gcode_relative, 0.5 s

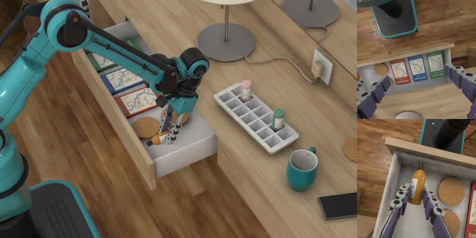R 518 -208 763, -37 -1 -93, 0 100 0, 28. L 426 169 995, 0 0 -100, 0 100 0, 116. Camera 57 -1265 2079, 29 61 -74, 89 -46 -4

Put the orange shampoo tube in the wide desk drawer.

T1 G91 G1 X-0.5 Y-0.3 Z-40.6 A-0.2 B0.2 C0.0 S47.9
